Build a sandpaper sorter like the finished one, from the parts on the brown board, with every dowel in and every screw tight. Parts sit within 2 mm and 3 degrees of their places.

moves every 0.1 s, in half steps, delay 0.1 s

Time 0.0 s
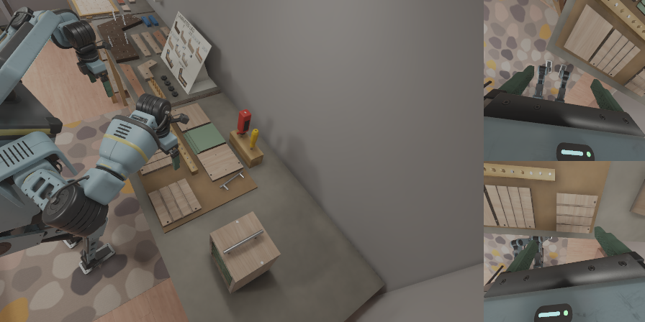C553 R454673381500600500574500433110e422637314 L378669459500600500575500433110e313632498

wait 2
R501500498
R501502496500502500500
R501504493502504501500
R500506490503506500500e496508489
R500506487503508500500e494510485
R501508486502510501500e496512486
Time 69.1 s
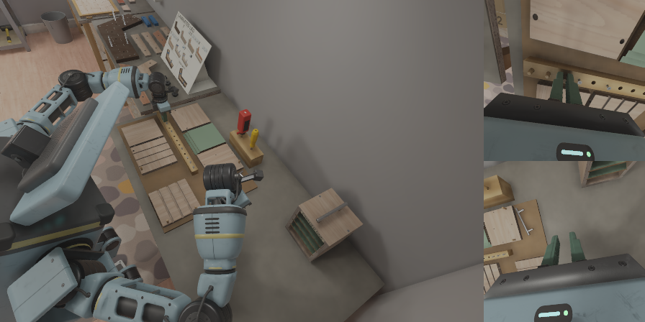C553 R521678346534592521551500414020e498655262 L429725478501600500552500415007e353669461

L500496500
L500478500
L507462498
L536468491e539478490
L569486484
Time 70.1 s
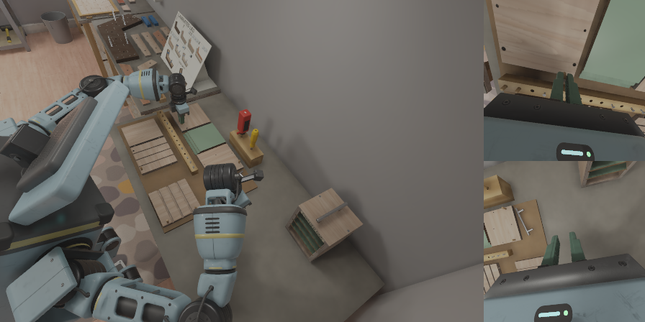C553 R521678346534592521551500414020e498654262 L454722472501600500552500415006e379668451

L522508495
L507502501
hold
hold
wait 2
L498504499
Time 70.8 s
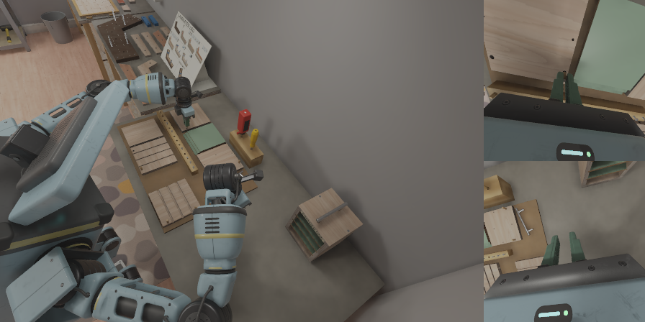C553 R521678346534592521551500414020e498654262 L457723471501600500552500415006e382669449

L498510496
L498512499
L500510500
L500510500
L500508500
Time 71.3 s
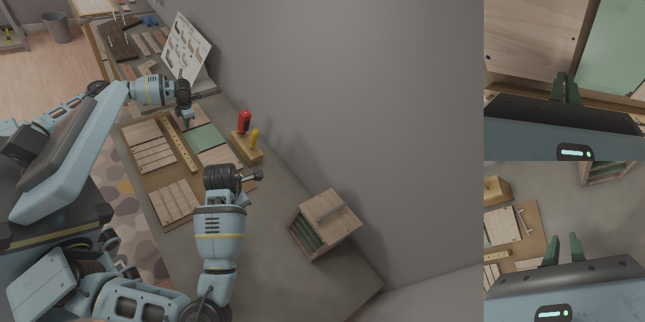C553 R521678346534592521551500414020e498654262 L457726471501600500552500415006e382670449

L500506500
hold
hold
hold
L500510500
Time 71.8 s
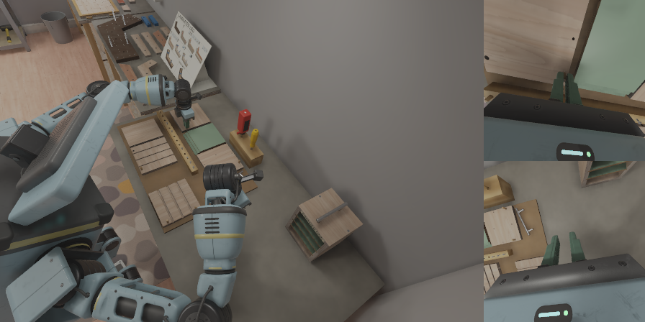C553 R521678346534592521551500414020e498654262 L457726471501600500552500415006e382670449

L500514500
L500518500
L500522500
L500524500
L500528500
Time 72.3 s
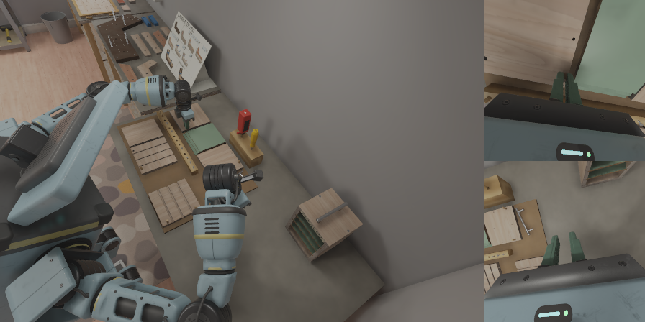C553 R520677346534591521551500414020e498654262 L457727471501600501552500415006e382671449

L500530500
L500532500
L500532500
hold
hold
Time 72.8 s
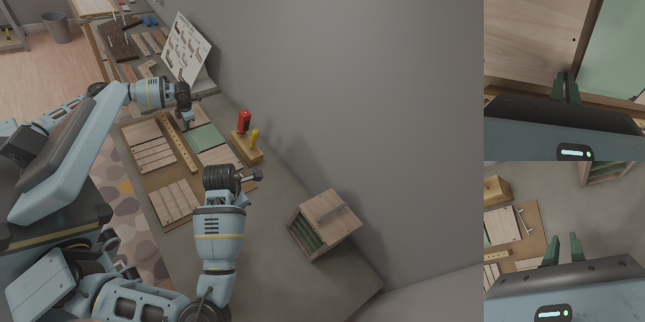C553 R520677345534591521551500414020e498654262 L457729471502600501552500415006e382672449

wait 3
L498512499
L498502499499500502514e502494501
L498500499e500492500
hold
hold
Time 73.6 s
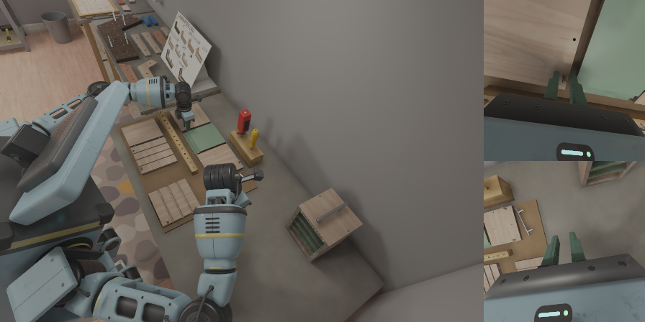C553 R521677346534592521551500414020e498655262 L457729471501600500552500415020e382671449

L500496500
L502482501
L497466503
L474452510
L447450521
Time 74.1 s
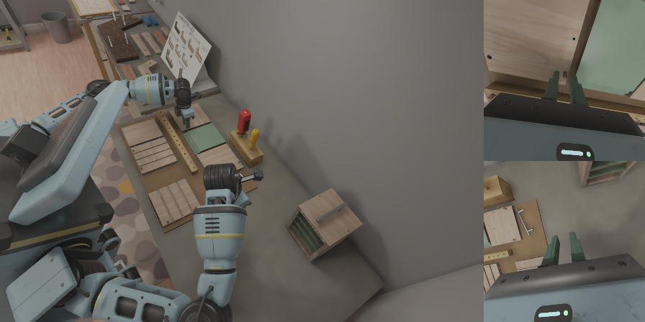C553 R521678346534592521551500414020e498654262 L456724471501600500552500415020e382669449

L428460529
L421478531e424484534
L418490534
L418498534499500502500
L429510530
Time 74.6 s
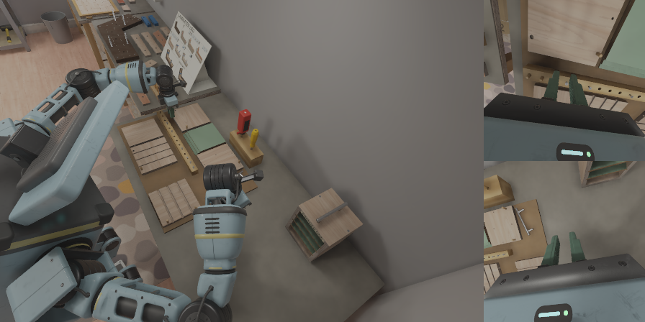C553 R521678346534592521551500414020e498655262 L436716480501600501552500415020e363665458

L444518524
L466516514
L482510506
hold
hold
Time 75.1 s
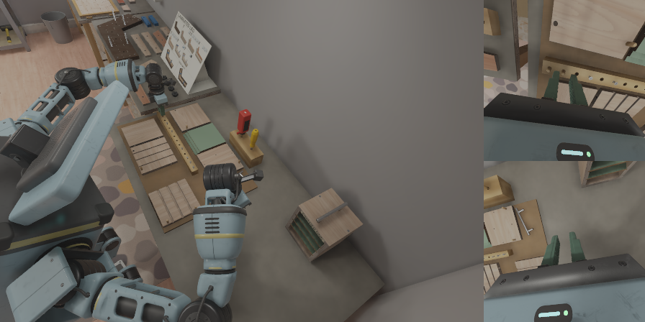C553 R521678346534592521551500414020e498655262 L425719484501600500552500415020e351667461

hold
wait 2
L502512501
L500526503500502500500
L500528503
L500522500
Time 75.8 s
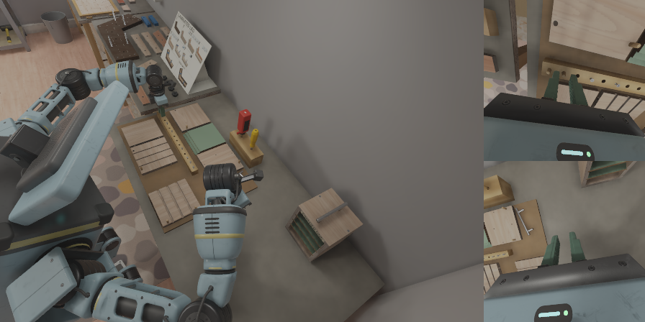C553 R521678346534592521551500414020e498655262 L425722484501600500552500415020e351668461

hold
L500504500
hold
L500500500500500500480
hold
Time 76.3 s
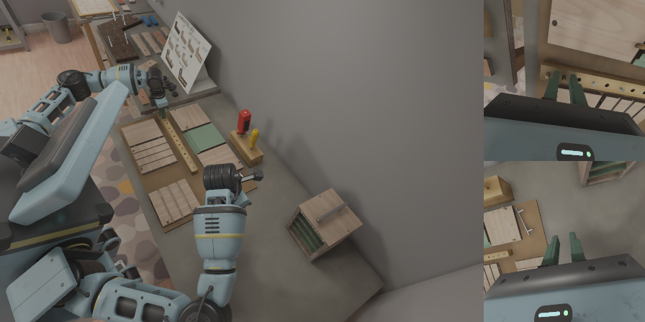C553 R521678346534592521551500414020e498655262 L425725485501600500552500414020e351670461

hold
hold
L500488500e500490500
L500468500e503482500
L494462482e487478500
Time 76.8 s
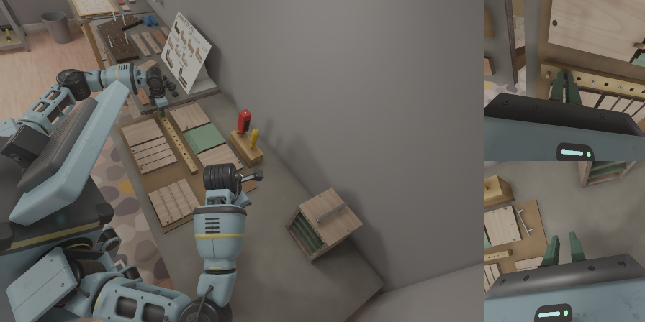C553 R521678346534592521551500414020e498655262 L425722485501600500552500414006e351668461

L481474451
L468492425
L464500414
L466502411
L465504410
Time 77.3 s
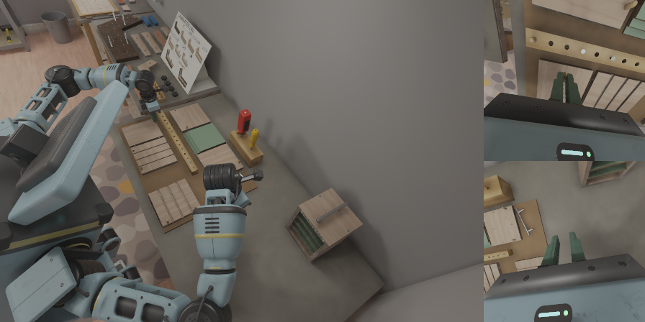C553 R521678346534592521551500414020e498654262 L418718466501600501552500414006e340666462

L464506411e466498501
L464506411e473492499
L465504410
L465504410
L467512417
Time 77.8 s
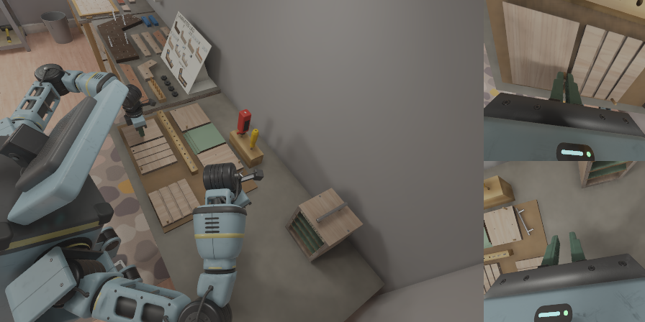C553 R521678346534592521551500414020e498654262 L408720442501600501552500414006e333666462

L473516429
L479516450
L487512472
L494506488
L498502496
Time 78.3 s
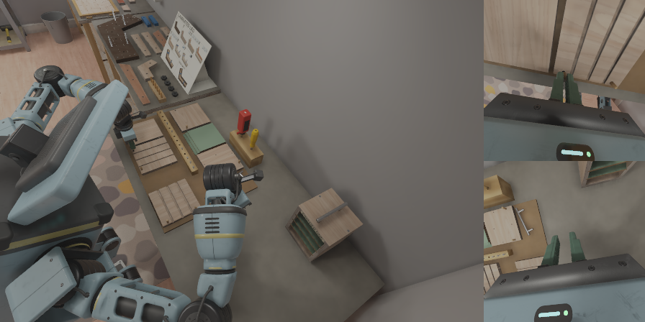C553 R521678346534592521551500414020e498654262 L403723430501600500552500414006e332667462

hold
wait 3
L499506502
L496510502
L496512502
L499510502
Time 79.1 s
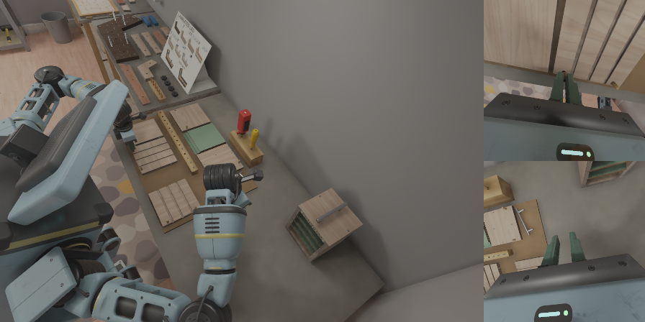C553 R521678346534592521551500414020e498654262 L402724430501600500552500414006e331668462

L500508500
L500508500
hold
hold
hold
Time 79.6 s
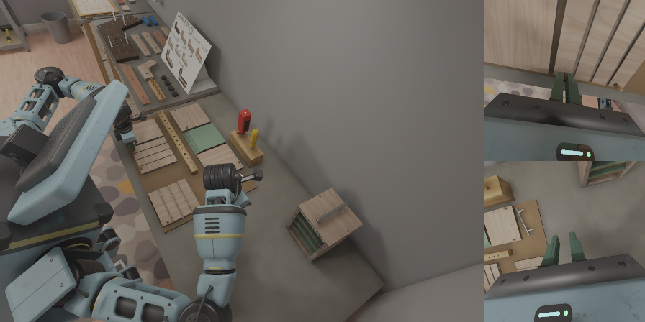C553 R521678346534592521551500414020e498654262 L402726430501600500552500414006e331669462

L500510500
L500514500
L500516500
L500520500
L500524500
L500526500e499502502
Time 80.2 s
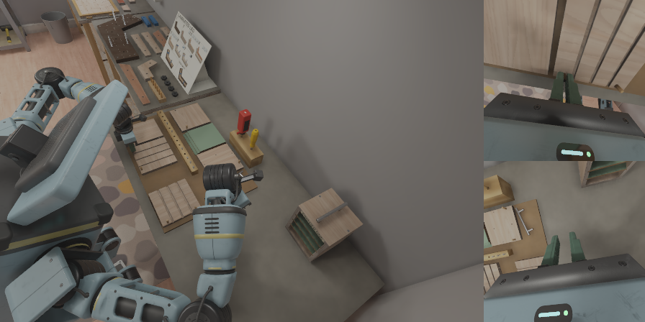C553 R520677346534591521551500414020e498654262 L402727430501600500552500414006e331669462

L500528500
L500528500
hold
hold
hold
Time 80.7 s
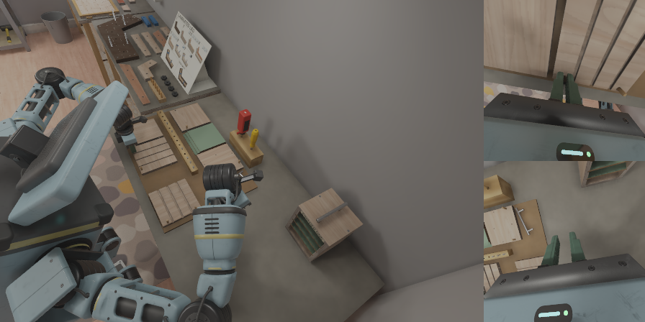C553 R520677346534591521551500414020e498655262 L402729430501600501552500414006e331669462

L498510499
L500502497
L506500489
L512500479
L516500474
L516500474
